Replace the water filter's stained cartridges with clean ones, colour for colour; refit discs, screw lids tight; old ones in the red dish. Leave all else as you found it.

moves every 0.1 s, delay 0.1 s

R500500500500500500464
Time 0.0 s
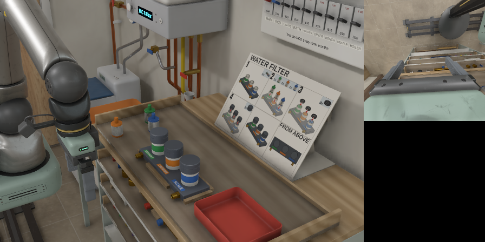C528 R448633429500600500450500586110e396539494

R504500504500506500500
R510500510500516500500
R518500519500529500500
R525500527500541500500
R529500531500548500500
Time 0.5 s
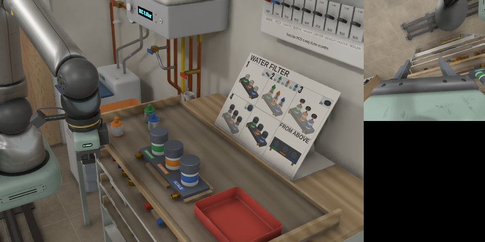C528 R455633437500600500489500599074e397539496

R530500532500550500500
R530500532500550500500
R530500532500550500500
R530500532501550499500
R530500532501550499500
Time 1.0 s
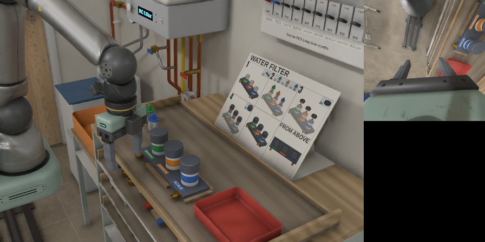C528 R472633454500600500574500567074e401540499

R530500531500550500500
R530500531500550500500
R529501532500550500500
R529501532500550499500
R530502532500550499500
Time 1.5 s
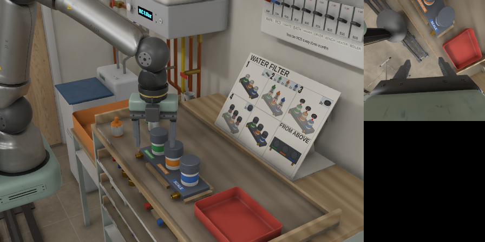C528 R488633472500600500598500478074e410542503

R530504532500550500500e519506505
R529510531500550500500
R530517531500549499500
R526526528500543499500
R520536521500534500500
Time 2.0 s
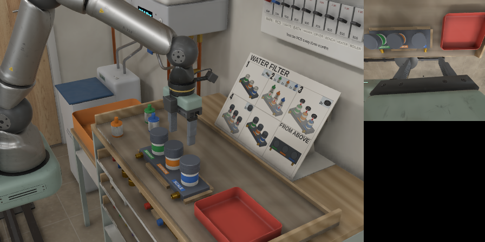C528 R504641489500600500543500410074e423547507

R513534513500522499500
R506523506500510499500
R500511501
hold
hold
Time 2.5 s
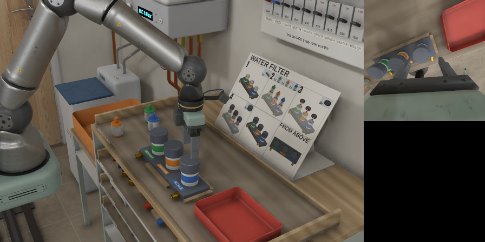C528 R507652492500600500523500403074e429550509

R500500500
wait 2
R500501501
R500508504
R499517508
R499526507
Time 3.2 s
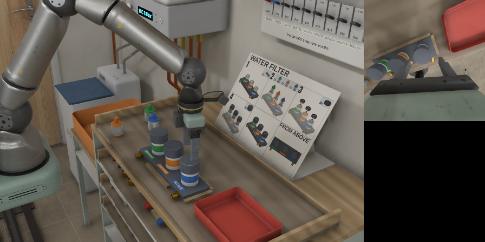C528 R507655494500600500524500403074e431551510

R500530504
R500524501
R500514501
R500505500
R500502500500500500460
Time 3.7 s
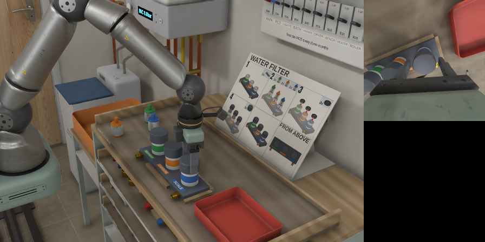C528 R507666495500600500524500403074e435554510

R499500500500500500460
R499500500500500500460
R499500500500500500490
R499500500500496500490
R500500500500475500490
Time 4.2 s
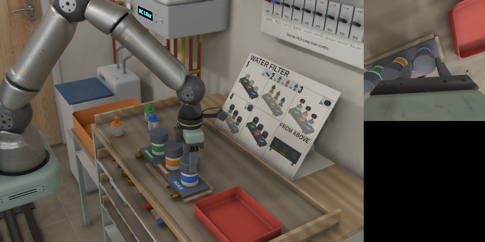C528 R507666495500600500526500403057e435554510

R499500500500453500500e498499484
R500500500500443500500
R500500500500442500500
R500500500500441500500
R500500500500441500500
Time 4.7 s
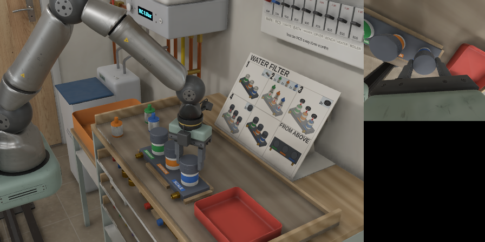C528 R507666495500600500596500471057e434554502

R500500500500441500500e498502482
R500500500500441500500
R500500500500441500500
R500500500500441500500
R500500500500441500500e499503482
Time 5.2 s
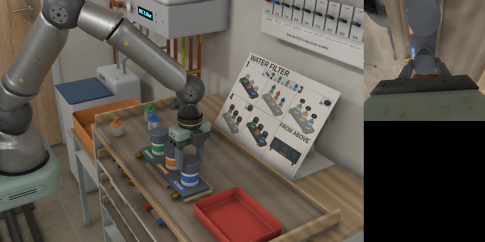C528 R507666495500600500567500574057e433555493

R501500500500442500500
R501500500500442500500
R501500500500441500500
R501500500500441500500e499507480
R501500501500441500500
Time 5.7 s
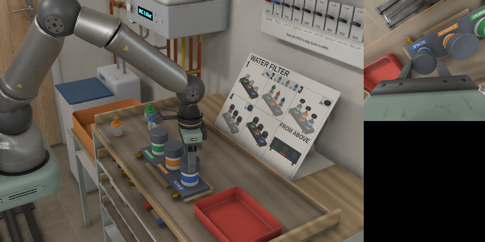C528 R507666495500600500463500593057e432557483

R500500501500441500500
R500500501500442500500e499508480
R500500501500442500500
R500500501500441500500
R500500501500441500500
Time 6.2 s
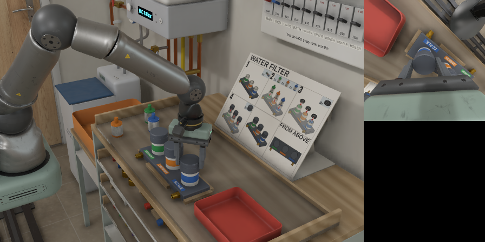C528 R507666495500600500400500507057e432562473

R500500501500441500500e500513477
R500500501500441500500
R500500501501445500500
R499500501501466500500
R499500501501489500510
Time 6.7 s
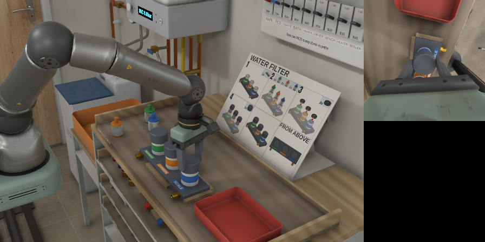C528 R507665495500600499439500421057e432568463

hold
hold
R500500499500500500500
R500500500500504500500
R500501500500525500500
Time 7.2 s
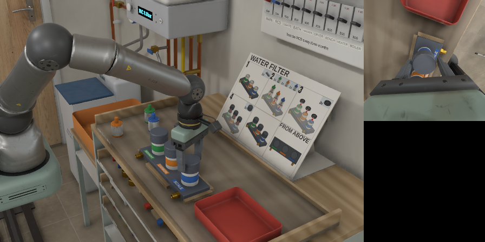C528 R507665495500600500437500422067e432568463

R500501500500547500500e500490515
R500500500500557500500
R500499500500559500500
R500499500500559500500
R500500500500559500500e501490519
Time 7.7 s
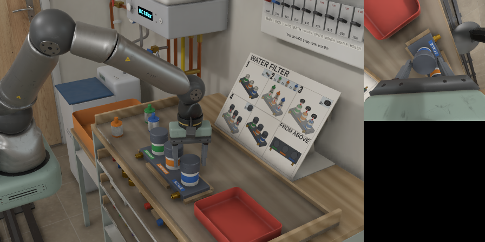C528 R507665495500600500401500514067e432561474

R500500500500558500500
R500500500500558500500
R500500500500559500500
R500500500500559500500e501495517
R500500500500558500500
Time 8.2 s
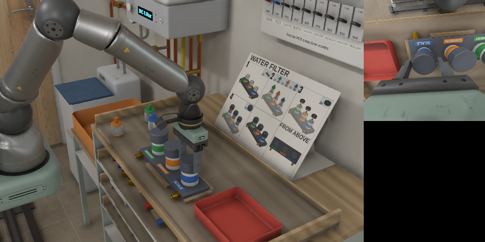C528 R507666495500600500469500595067e433557484

R500500500500559500500
R500499500500559500500
R500500500500558500500
R500500500500558500500e502497514
R500500500500558500500
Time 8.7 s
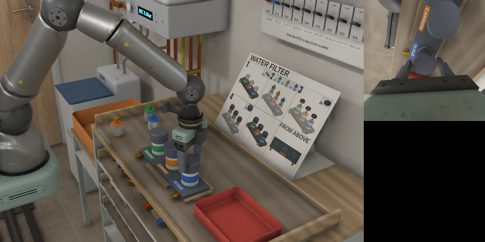C528 R507666495500600500572500569067e433555494

R500500500500559500500
R500500501500559500500
R500500500500559500500
R500500500500558500500e501500512
R500500500500558500500
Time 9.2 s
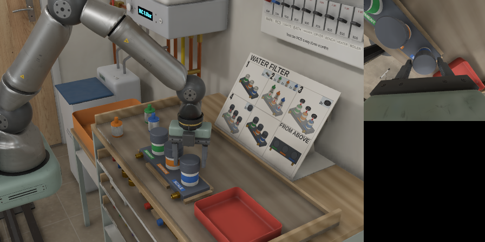C528 R507666495500600500594500465067e434554502

R500500499500555500500
R500500500500534500500
R500500500500511500460
R500500500499501500460
R500500500499500500460
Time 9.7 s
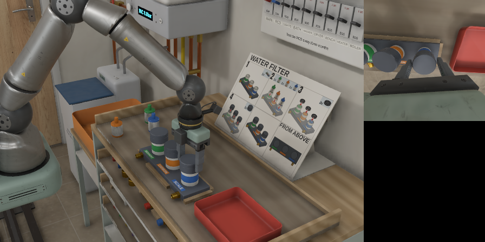C528 R507665495500600500563500422057e435554506

R500500500500500500490
R500500500500499500490
R500500500500499500490
hold
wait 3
R500500500500475500500
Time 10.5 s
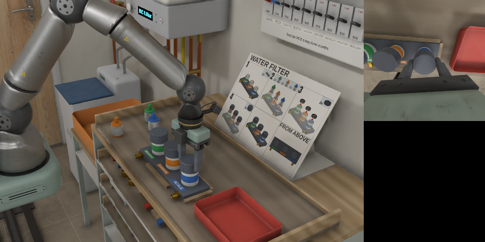C528 R507665495500600500563500423057e435554506

R500500500500450500500
R500500500500442500500e497500483
R500500500500442500500
R500500500501442500500
R500500501501442500500
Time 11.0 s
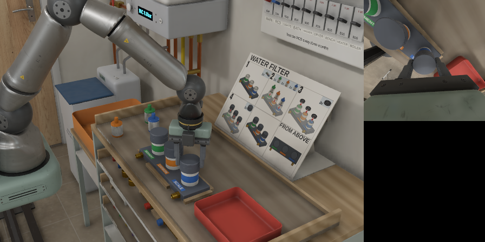C528 R507665495500600500600500505057e434554499

R500500501500441500500e498501482
R500500501500441500500
R500500500501441500500
R500500500500441500500
R500500500500441500500
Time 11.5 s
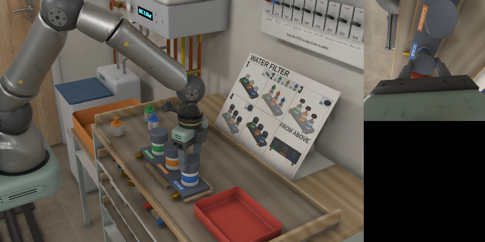C528 R507665495500600500539500592057e433555490

R500500500500442501500e499506480
R500500500500441501500
R500500500500441500500
R500500500500441500500
R500500500500442500500e499509479
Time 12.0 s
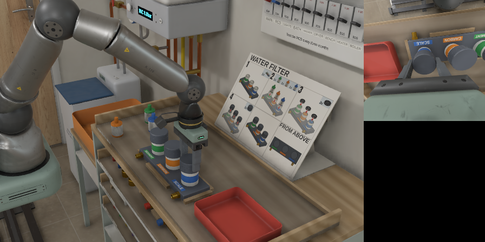C528 R507665495500600500434500575057e432558480

R500500500500442500500
R500500500500441500500
R500500500500441500500
R500500500500441500500e501513477
R500500500500441500500
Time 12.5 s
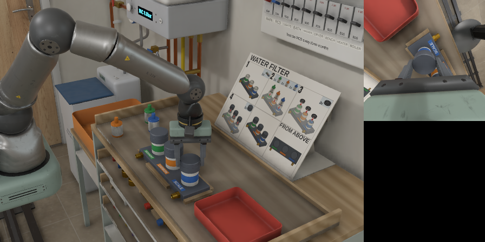C528 R507665495500600500404500473057e432564468

R500500500500445500500
R500500500500467500500
R500501500500489500511
hold
hold
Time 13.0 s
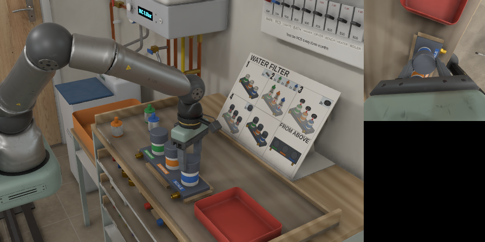C528 R507665495500600500439500421068e432568463

hold
R500500500500504500500
R500500500500525500500
R500499501500547500500e500490516
R500499501500557500500
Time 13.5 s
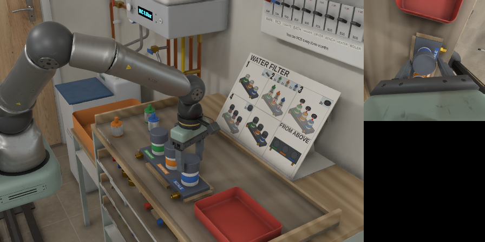C528 R507665495500600500414500449068e432565466

R500500499500559500500
R500500500500559501500
R500500500500558500500e501490519
R500500500500558500500
R499500500500558500500
